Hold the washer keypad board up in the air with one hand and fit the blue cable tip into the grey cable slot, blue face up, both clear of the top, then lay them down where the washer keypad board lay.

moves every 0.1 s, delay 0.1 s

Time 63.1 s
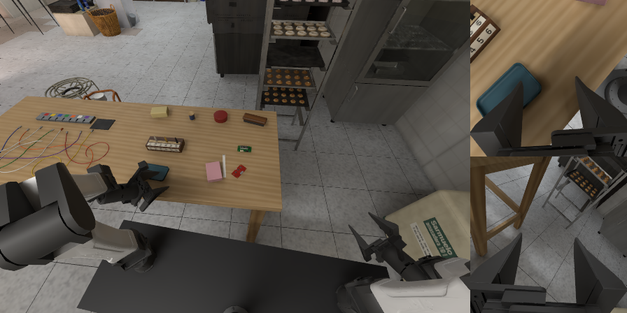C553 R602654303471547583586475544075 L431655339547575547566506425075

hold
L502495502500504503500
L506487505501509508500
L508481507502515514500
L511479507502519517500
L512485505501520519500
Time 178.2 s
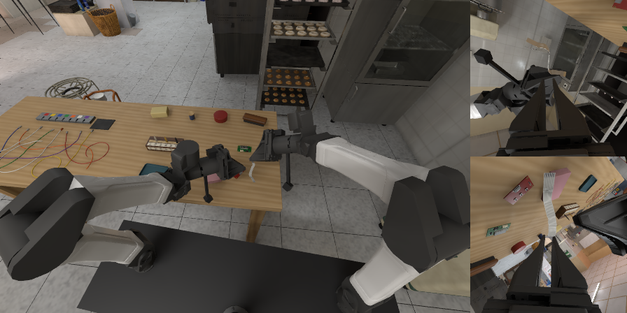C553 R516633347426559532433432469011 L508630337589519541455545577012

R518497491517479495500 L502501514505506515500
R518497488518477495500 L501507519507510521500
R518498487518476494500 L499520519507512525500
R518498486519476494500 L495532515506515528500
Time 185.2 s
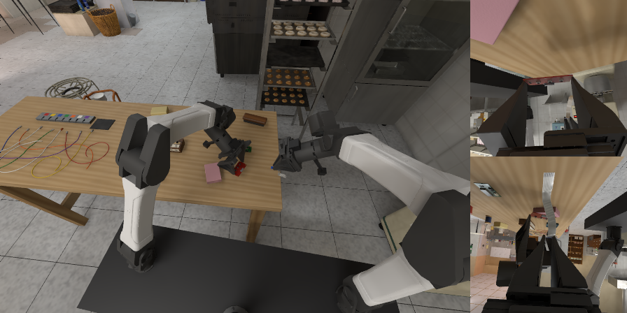C553 R535634338422562511479492402011 L504644344561570464547504588064

L516466486500473500500
L517472488500474501500
L518478491500476501500
L516485497501481501500
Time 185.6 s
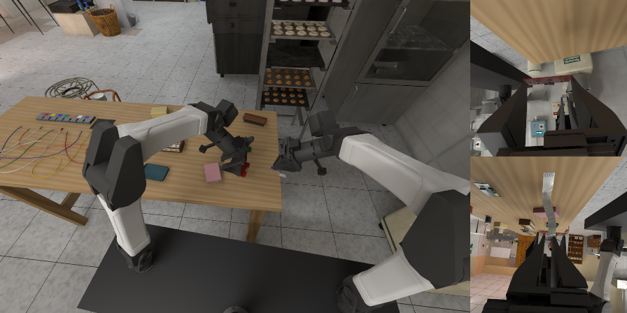C553 R535634338422562511479492402011 L508634338567570477528505596064

L513491501501486501500
L508495504501490500500
hold
hold
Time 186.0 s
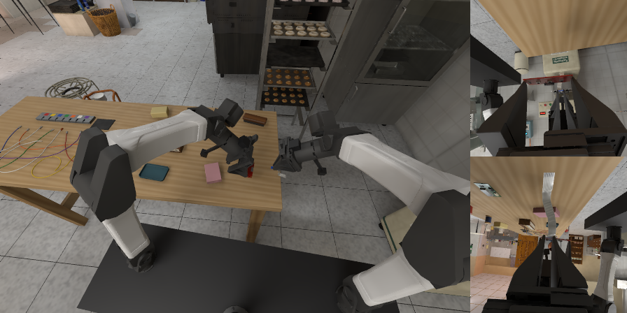C553 R535634338422562511479492402011 L511632337569571484517506598064

hold
R492499496501500501500
R484500495502502501500
R478500495503504502500
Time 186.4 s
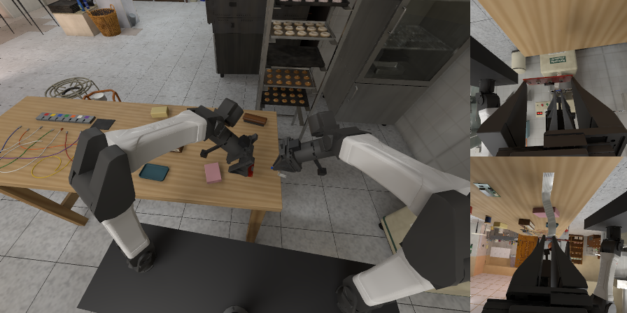C553 R534634336422561510480491402011 L511632337569570485516505599064

R474500500504506501500
R476500506504507501500
R478499510
R483498511
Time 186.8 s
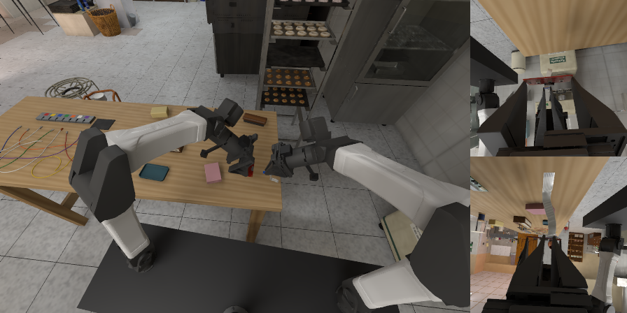C553 R526635334421560513478492403011 L511632337569570485516505599064

R488498510
hold
hold
hold
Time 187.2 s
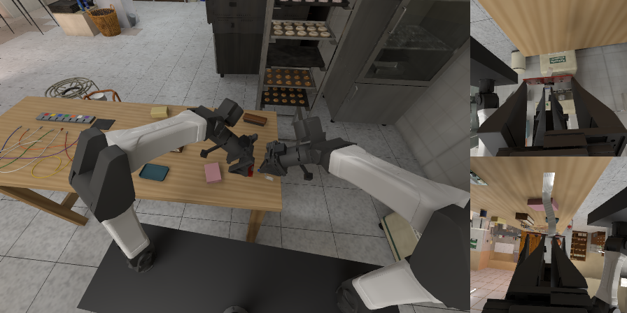C553 R523634336421560516476494403011 L511632337569570485516505599064

R500501504501502499500
hold
hold
R500501502 L501498501
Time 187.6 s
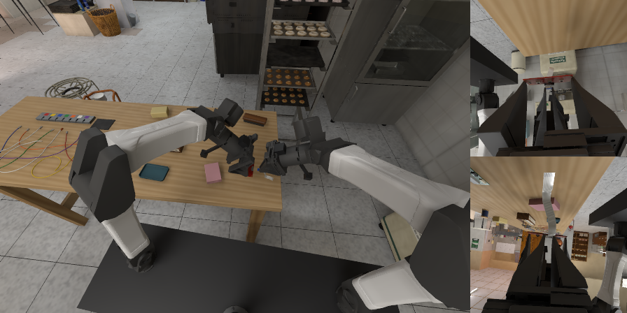C553 R523634336422560517475495403011 L511632337569570485516505599064

R500502501 L502499500501500500500
R499502501 L503499500
R499502501 L503499499
R499502502500500500500 L503499499501500500500
R499501502 L503499500
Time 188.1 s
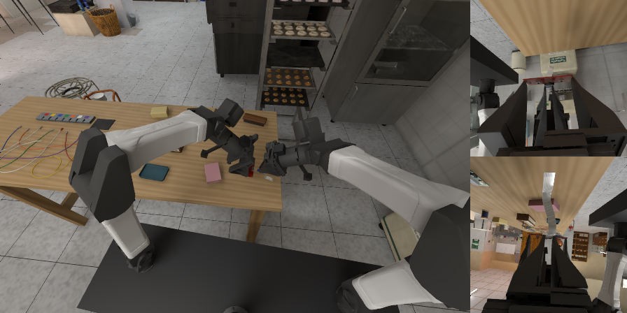C553 R523634336422560516475494403011 L512632336569570484517506598064

hold
hold
R499500501
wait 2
R499500501 L501499502502500500500
R498500501
R497500500 L502499501
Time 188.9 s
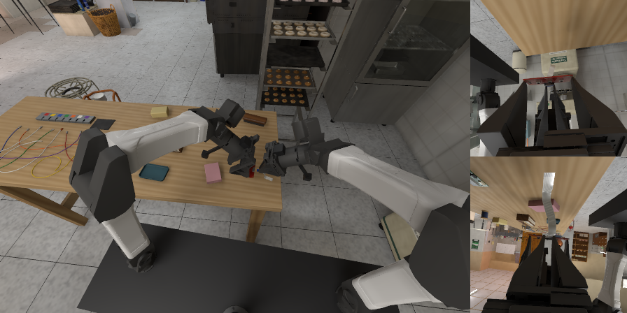C553 R523635336422560516475494403011 L512632336569571484517506598064

L502500501
L502500501501500500500
R498500501
hold
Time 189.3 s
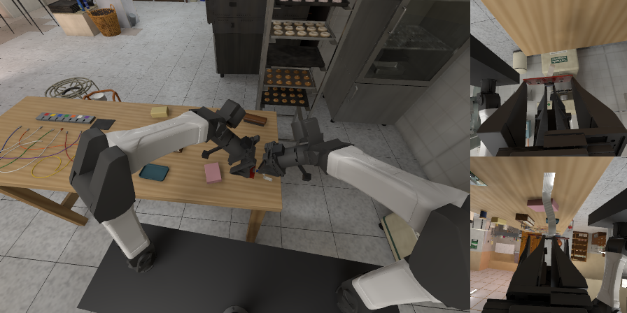C553 R522635335422560516476494403011 L512632335569571484518505598064

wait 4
L502499501501500500500
hold
hold
L501500501
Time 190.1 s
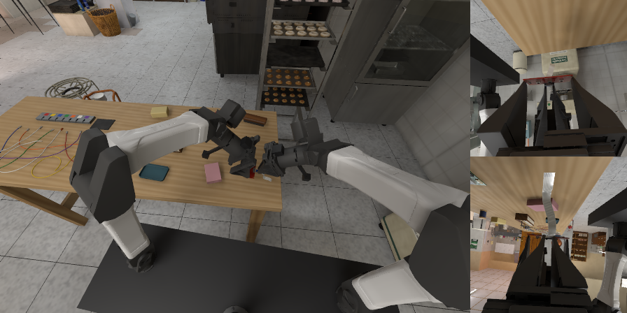C553 R522635335422560516476494403011 L513632335569571484518505598064

hold
hold
hold
L502500501501500500500
L502500500
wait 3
R499500501501500500500 L502499501
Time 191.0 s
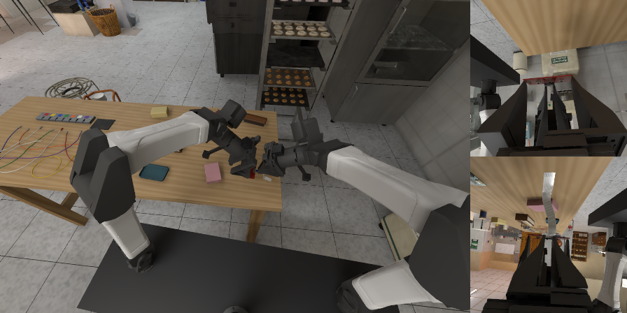C553 R522635335422560516476494403011 L513632335568571484518505598064

L502499500
hold
R498500501
L502499500500501499500
R498499501
hold
L503498500
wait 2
R498499501 L503498499
L504498499
R498499501500499500500
R497499501 L504498499
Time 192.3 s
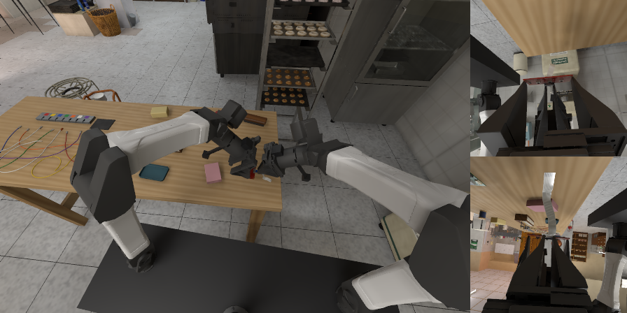C553 R521635335422560516476494403011 L513633335568572484518505598064

L505498499
hold
R497499500
L505498499
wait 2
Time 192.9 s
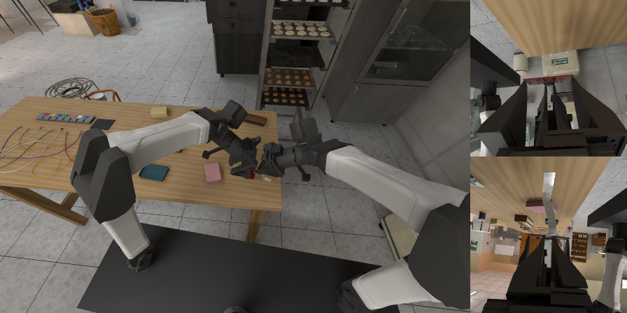C553 R521635335422561515476494403011 L513633335567572484518505598064

L505498498500501498500
R496499500
L506498497500502498500
R495498500
R495498500
L507497497
hold
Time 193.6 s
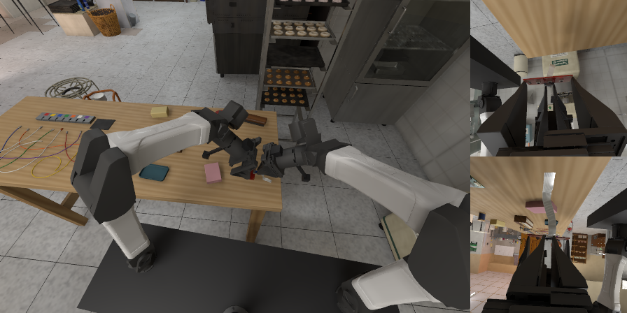C553 R521635335423562515476494403011 L513633334567573484518505598064

R496497501502499502500
hold
hold
L507496499
